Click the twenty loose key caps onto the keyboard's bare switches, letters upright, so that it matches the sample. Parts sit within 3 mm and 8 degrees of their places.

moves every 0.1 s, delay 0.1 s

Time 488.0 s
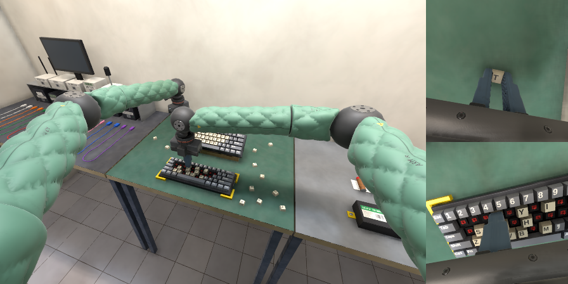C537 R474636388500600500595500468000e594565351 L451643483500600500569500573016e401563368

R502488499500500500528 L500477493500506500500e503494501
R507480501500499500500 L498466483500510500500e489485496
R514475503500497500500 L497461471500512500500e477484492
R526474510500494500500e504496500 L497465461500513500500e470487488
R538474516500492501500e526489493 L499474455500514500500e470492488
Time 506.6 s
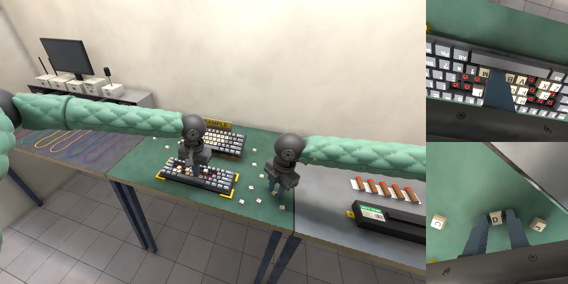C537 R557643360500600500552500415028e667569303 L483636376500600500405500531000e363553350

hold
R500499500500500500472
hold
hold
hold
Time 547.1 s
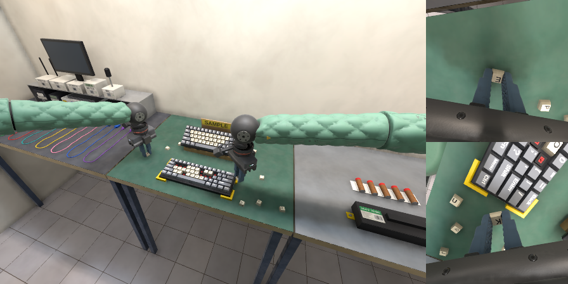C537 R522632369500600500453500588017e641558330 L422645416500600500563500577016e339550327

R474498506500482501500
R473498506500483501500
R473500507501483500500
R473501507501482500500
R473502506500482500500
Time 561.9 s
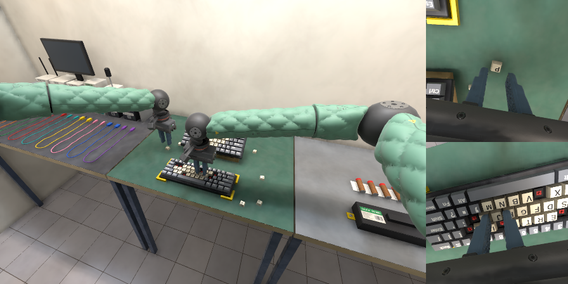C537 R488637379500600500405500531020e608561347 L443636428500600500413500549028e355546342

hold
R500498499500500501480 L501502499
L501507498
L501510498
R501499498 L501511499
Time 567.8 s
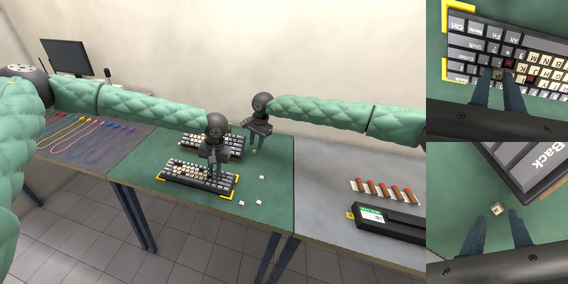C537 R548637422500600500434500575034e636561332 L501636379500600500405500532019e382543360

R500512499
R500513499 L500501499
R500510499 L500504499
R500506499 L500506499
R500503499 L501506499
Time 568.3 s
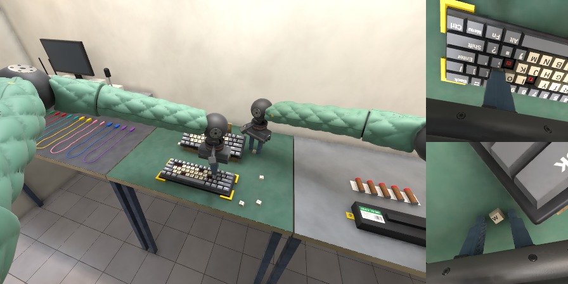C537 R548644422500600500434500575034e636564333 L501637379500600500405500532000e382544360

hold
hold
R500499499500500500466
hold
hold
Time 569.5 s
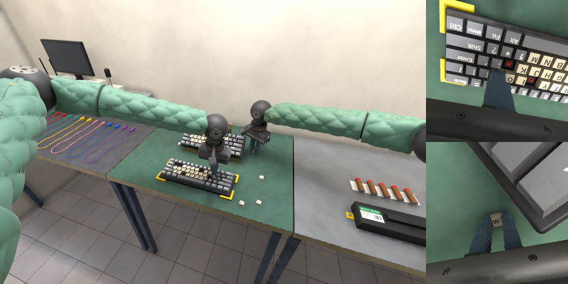C537 R548645422500600500435500576017e635565333 L501638380499600500405499532000e382544361

R499476495500514500500 L492484501e494493496
R497470492500517500500e498487502 L481483502e487491492
R495468488500519500500 L468482505e475496486
R493472484500519500500 L457482508e465499480
R491477482499519500500 L453483510e466499478
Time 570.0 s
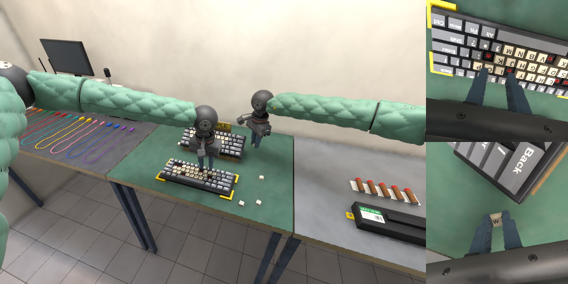C537 R547632418500600501460499591017e637558332 L490630382500600500405500532028e373540355

R489479481499519500500 L453485511
R487482479500519500500 L453485511500500501500
R486485477500519500500 L453485511
R484488476500519500500 L453485510e471499475
R482489476500519500500 L453485510e473499475
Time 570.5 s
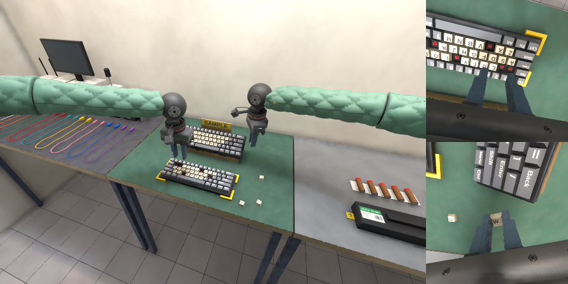C537 R540622407500600500495500600017e640553330 L464622388500600500405500532028e353539340

R481492477500519500500 L454486510e475503476
R479494478500519501500 L452487511e475504475
R478497479499519501500 L453487511e479504477
R477498481499519500500 L454487510e480504477
R476500482500519500500 L453488510e482505478
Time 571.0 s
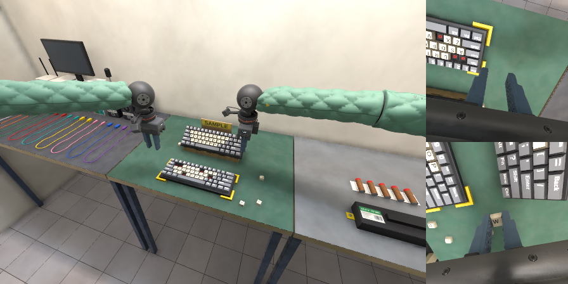C537 R529620396500600500531500595017e638551332 L438616394500600500405500532028e337540323

R475500483500519500500 L452488511e483504478
R474501484500519500500 L452488510
R473502486500519500500 L453489510
R472503488500519500500 L457491509
R473504490500519501500 L463494508
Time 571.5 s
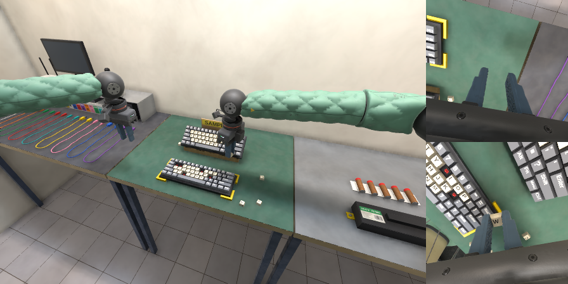C537 R514621388500600500562500578017e631551337 L412610400500600500405500532028e327543309

R472505492500519501500 L475497505e497501495
R472505494500519500500 L487500502
R471506495501519500500 L495499501
R471506497501520500500
R471506498500520500500
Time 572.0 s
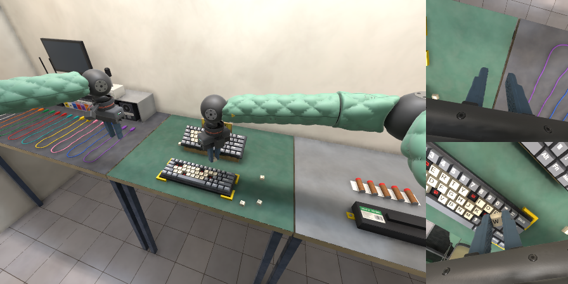C537 R499624385500600500586500551017e619553343 L402610402500600500405500532028e324544303

R471506500500519500500e469507513
R472507502500519501500e468507512
R472507503501519501500
R472508505501519500500
R472507506500519500500
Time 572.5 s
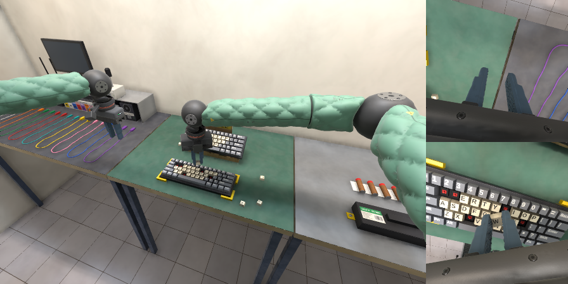C537 R483629386500600500599500516017e605556349 L402610402500600500405500532028e324544303

R474508507500519500500
R474508508501519500500
R478508508501518500500
R482507507500518501500
R488506505500515501500 L501498498
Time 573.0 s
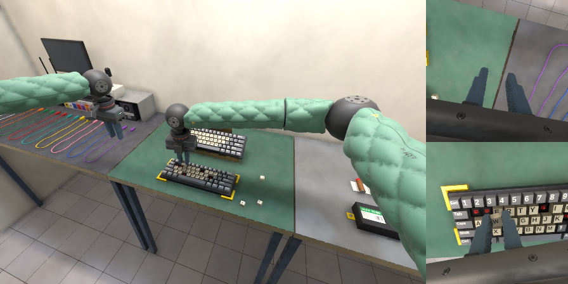C537 R469634390500600500598500480017e590560353 L403610402500600500405500532028e324544303

R494504503501509500500
R498501500501504500500
R500499499
hold
hold
hold
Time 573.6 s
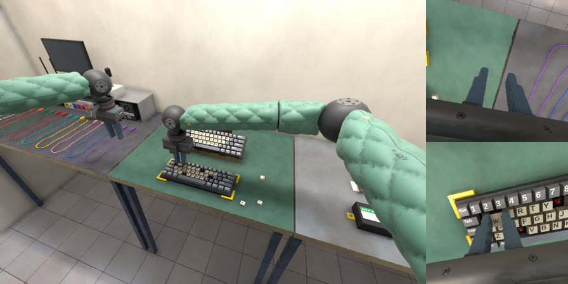C537 R466636392500600501595500468017e586562354 L403610402500600500405500532028e324544303

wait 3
R500500499
R500502499
R501502499
R501501499500500500510
R501500499500500500503
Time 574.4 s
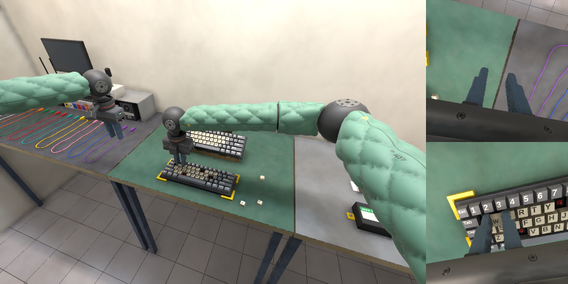C537 R466637392500600500595500468017e586562354 L403610402500600500405500532028e324544303

hold
R501496498
R500495498
hold
hold
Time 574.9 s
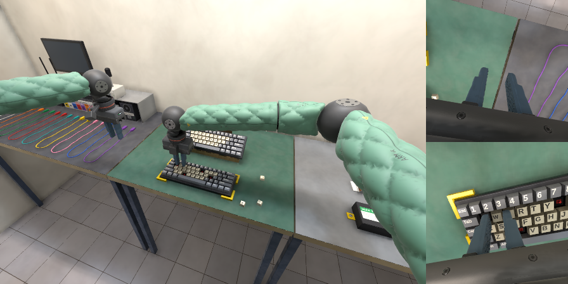C537 R466637392500600500595500469020e586562354 L403610402500600500405500532028e324544303

R501498499
hold
hold
hold
R501498499500500500481
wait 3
R501500498
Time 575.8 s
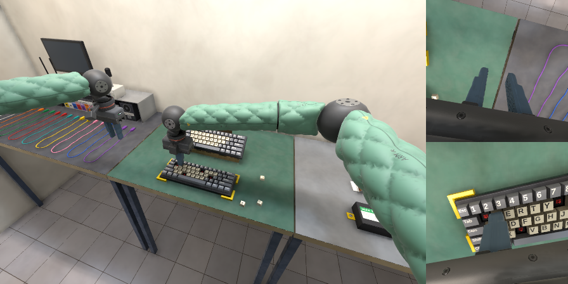C537 R466637392500600500595500468000e586562354 L403610402500600500405500532028e324544303

R501503498
R501505499
R500505499
R500505499 L501498499
hold
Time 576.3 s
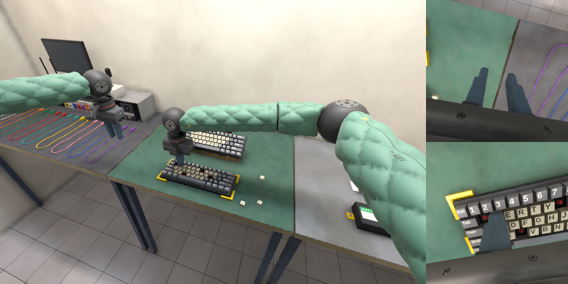C537 R466638392500600500595500468000e585563354 L403610402500600500405500532028e324544304

hold
R500498499 L505498502500496500500
R501491498500500500528 L509497505500492500500
R505485496500496501500 L514498508500487500500
R511484492500492501500 L518501510500484500500
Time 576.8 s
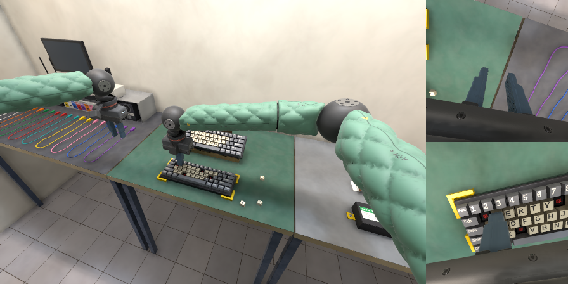C537 R466636391500600500595500469000e586562354 L405610404500600500403500524028e325543305

R520487485500487500500 L521503511501482500500
R527490480500483500500 L520505512501482500500
R530493478500481500500 L519506512500482500500
R530495478500481500500 L519507512500482500500e518495524
R530497478500481500500e526497492 L518507512500482500500e518495523
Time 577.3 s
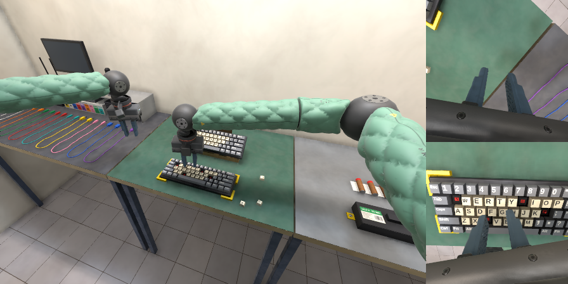C537 R478631383500600500600500497028e598558351 L415614411500600500400500490028e331542315

R530498478500481500500 L518506512500482500500
R529498478500481500500 L518507511501483500500
R529499478499481499500 L518508511501483500500
R530499479499481499500 L518508511500482500500
R530500479500481500500 L518508511500482500500
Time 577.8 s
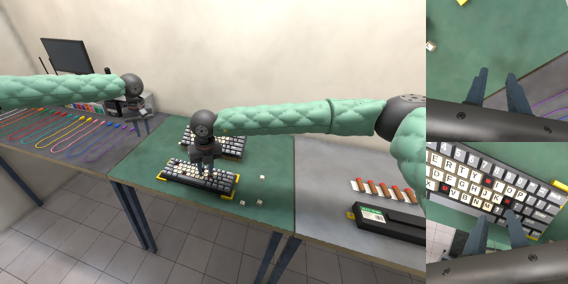C537 R494630371500600500594500533028e614555345 L424618418500600500409500458028e339540325

R531501478500481500500 L519508512501482500500
R531501478500481500500 L519508512501482500500e521501522
R530501478500481500500 L519508511500482500500e522500522
R530502478500481500500 L518508511500482500500
R530504478499481500500 L517510511500482500500
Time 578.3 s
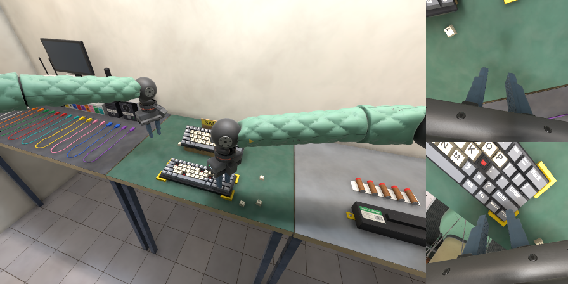C537 R510632360500600501576500565028e631555337 L434624425500600500429500430028e347540335

R529504479499481500500e525501483 L518509511500482500500
R526505481500482499500 L517509511501483500500
R523505483500482499500 L517510511501482500500
R515506488500486500500 L517511511500482500500
R508504493500491500500 L518510511500482500500e524505519
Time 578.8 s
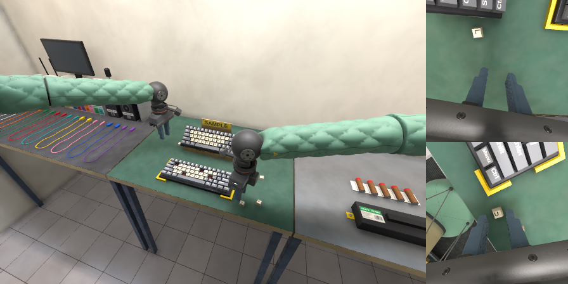C537 R524635351500600500550500587028e644555328 L443630432500600500457500410028e356542343

R504502496500495500500 L515511509501482500500e522505517
L511509507501483500500e518507514
L508506504500487500500e515506511
L505503502500492500500
L502501499500496500500
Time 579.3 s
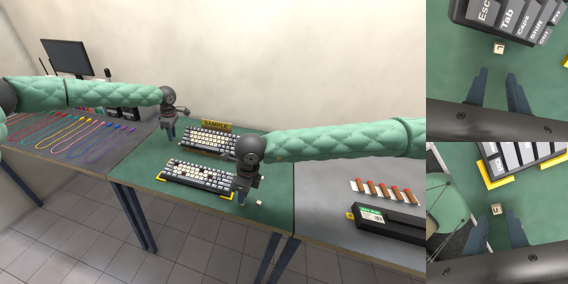C537 R525636349500600500544500590028e646556326 L449636436500600500485500401028e363543349

hold
hold
hold
R501509499 L505499499
R501518499 L510499498
R501519499 L514500498
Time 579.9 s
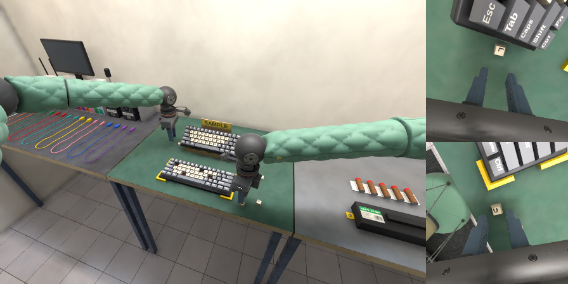C537 R525638350500600500544500590028e646557326 L450636436500600500487500401028e364544350

R501513499 L515502498
R501508498 L513505498
R500503499 L509508498
R500501499 L505510498
L503510498
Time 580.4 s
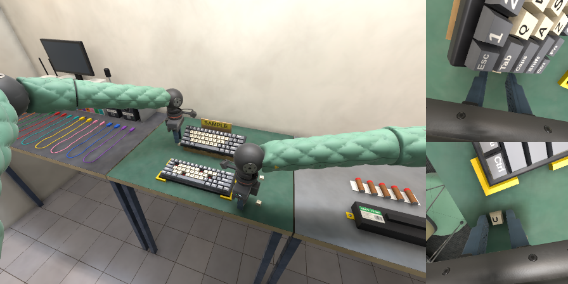C537 R525645349500600500544500590028e645561326 L456639436500600500487500401028e368545352

L502509499
L501508499
L500505499
L500501499
Le508502505
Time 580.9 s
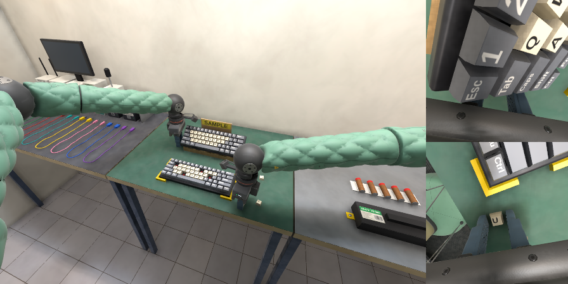C537 R525645349500600500544500590028e645561326 L457645436500600500487500401028e369548353

R501498499500500500472 L501498499501500500472
L501498499
R500499499
hold
hold
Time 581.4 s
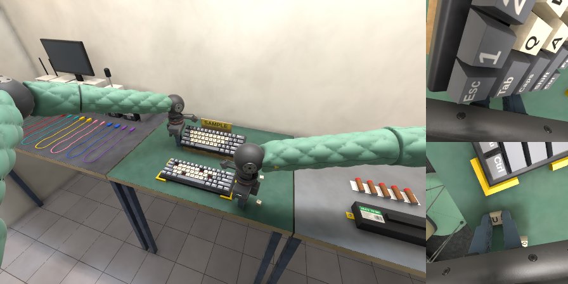C537 R525645350500600500544500590017e645561326 L457645436500600500487500401016e369547353

hold
R501493499500504500500
R500486500500509500500
R497478503500514500500e497491503 Le507506505
R493473505500517500500e493488506
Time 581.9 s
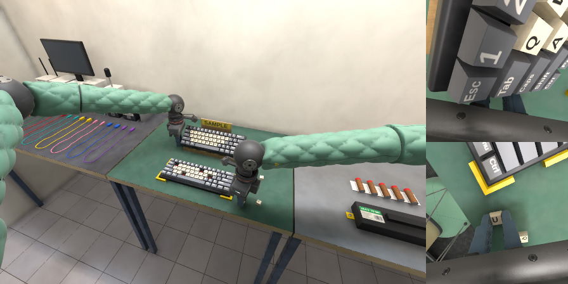C537 R525641350500600500553500585017e645560326 L457645436500600500487500401016e369547353

R489474509500518500500e490490508
R486478512500519500500
R483482516500519500500
R481487517500518500500
R479491518501519500500
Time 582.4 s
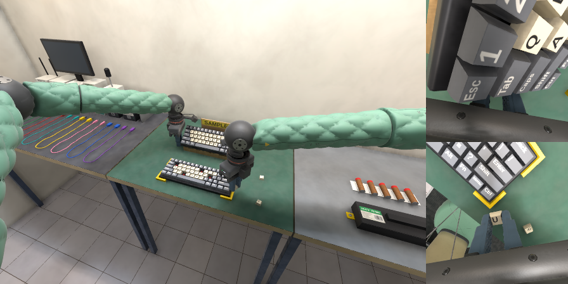C537 R517630357500600500579500562017e640554331 L457645436500600500487500401016e369548353

R479494519501519500500
R479497519500519501500
R479498519500518501500e476504514
R479500519501519500500 Le508502505
R478501519501519500500
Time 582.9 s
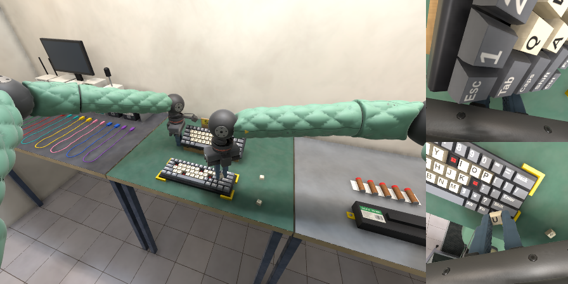C537 R505627368500600500595500530017e628553338 L457644436500600500487500401016e369547353

R479503519500519500500
R480506519500519500500
R480506519501518500500
R480507518501518501500
R482509516501519501500
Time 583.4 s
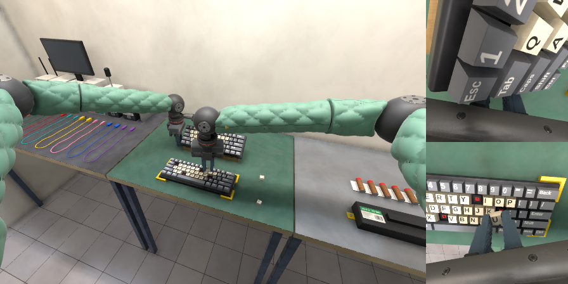C537 R494631378500600500600500495017e615556344 L457644436500600500487500401016e369547353

R486509512501519500500
R491507507500514500500
R496505504500509500500
R499502501
hold
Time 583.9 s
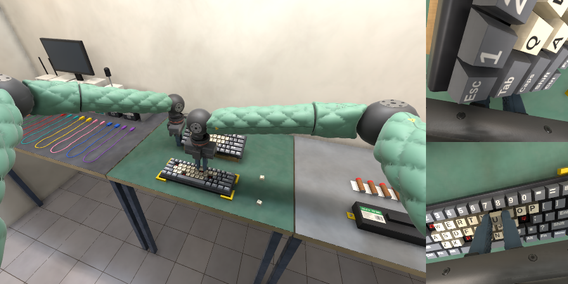C537 R488636384500600500595500469017e607560347 L457644436500600500487500401016e370547353

hold
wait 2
R501500498500501500500
R500501498
R500502498
R501501498500500500510
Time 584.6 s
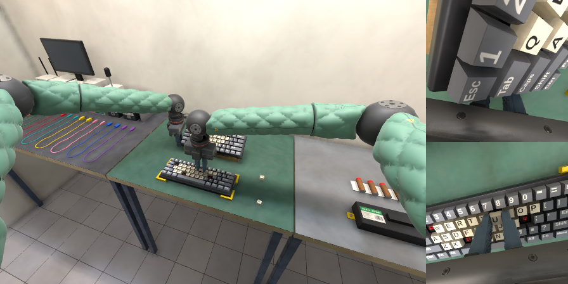C537 R488637383500600500595500468017e607560347 L457644436500600500487500401016e370547353

R501500498500500500503
hold
R500497500
R501495500
hold
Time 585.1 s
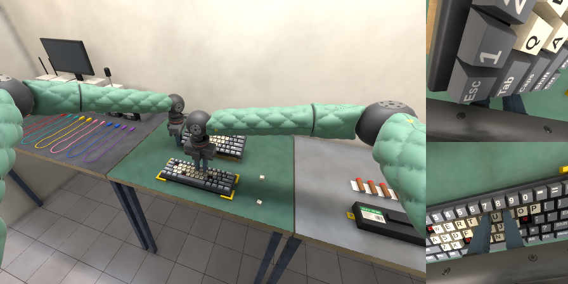C537 R488637383500600500595499468020e607561348 L457644436500600500487500401016e370547353

hold
hold
R500498499501500501481
hold
R501498499500500500500
hold
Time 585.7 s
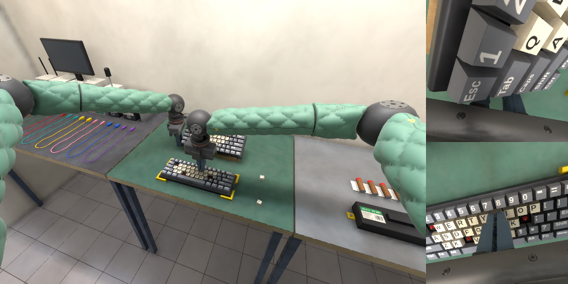C537 R488636383500600500595500468000e607560347 L457644436500600500487500401016e370547353

R501500499
R500503499
R500505499
R500505499
R501506499
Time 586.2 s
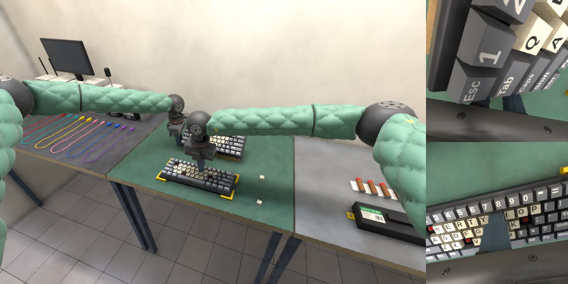C537 R488637384500600500595500468000e607561348 L457645436500600500487500401016e370547353

hold
hold
hold
R500498499 L500494499500504500500
R502491498500501500528 L500488499500509500500
R509486494500502500500 L501481499500514500500
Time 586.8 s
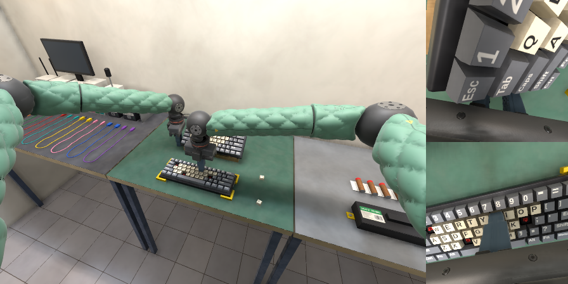C537 R488637384500600500595500468000e607561348 L457644436500600500484500401016e369547353

R518486487501503500500 L502476498500517500500
R531489479501504500500 L502474497500519501500
R541493473500505500500e538497483 L501475498500519501500
R546496470499506500500e543497479 L501475498500519500500
R546498470499506500500 L501476499500519500500
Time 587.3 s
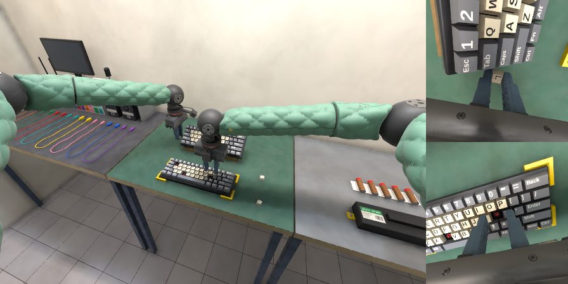C537 R500632376500600501592500462028e621557342 L457633435500600500454500411016e368543351

R546499471500506500500 L500476499500519500500
R545500471500506500500 L501477498500519500500e505493502
R544502471499506500500 L502477496500519500500
R544503471499506500500 L503476495500519500500
R541504473500506500500e534502470 L503477494500519500500
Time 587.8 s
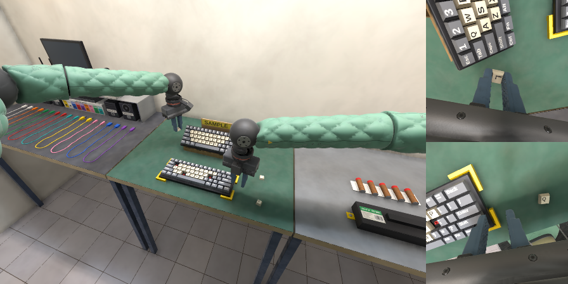C537 R525632361500600500588501452028e645557327 L457621435500600500426501433016e366538350

R534505477500506500500 L505478493500519501500
R523506485500505499500 L506479490500519501500
R513507491 L508482488499518500500
R506503496499501500500 L509485485499518500500
L511489483500519500500e505498503
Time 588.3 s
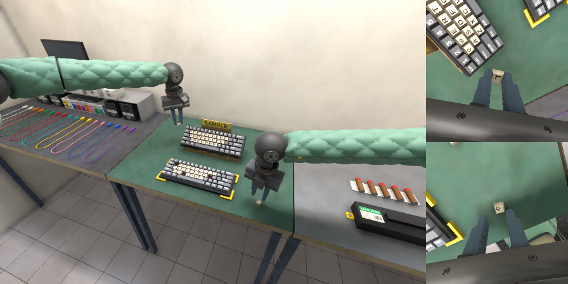C537 R540636351500600501583500444028e658559315 L460610431500600500407500463016e364535349

L512493481500519500500e505498503
R500499499 L513497480500519500500e506500504
L513499479500519500500
L513501480500519500500
L513503481500519500500
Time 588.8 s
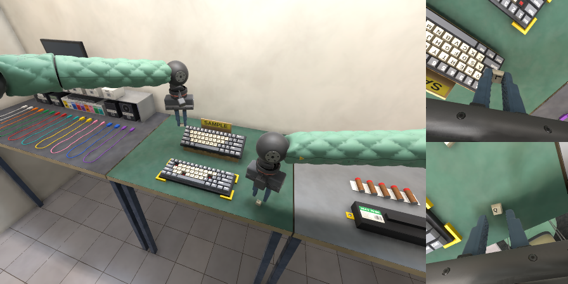C537 R540636351500600500583500444028e659559314 L466608421500600500400500499016e364533348

L512505481500519500500
L512505481500519500500
L512506480500519500500e507506506
L512506481500519500500e508504506
L512506482500519500500e508504506
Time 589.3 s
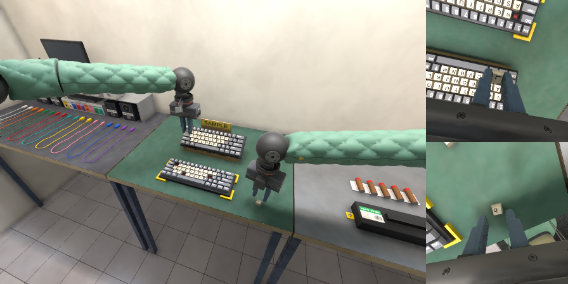C537 R540636351500600500583500444028e659559314 L473611411500600500406500535016e364535349

L512506482500519500500
L511507482500519500500
L511508482500518500500
L512508481500519500500
L512508481500519500500e509505507
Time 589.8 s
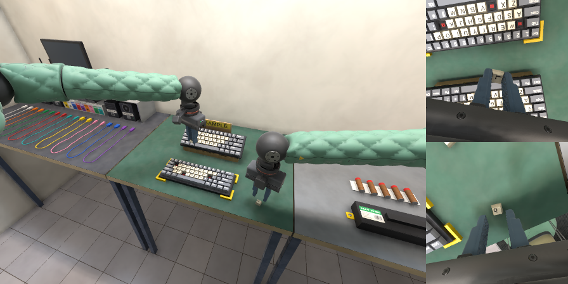C537 R540636351500600500583500444028e659559314 L479615402500600501425500566016e366537350

L511509482500519500500e510504507
L511509482500519500500
L511509482499518500500
L511508482500519500500
L511509482500520500500
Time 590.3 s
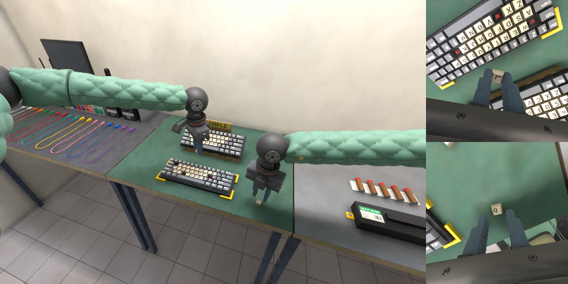C537 R540636351500600500583500444028e658559314 L485621393500600500453500588016e368539352

L511510483500519500500
L511510483500519500500e512507508
L510510483500519500500e511504507
L510510483500519500500
L510511483500518500500
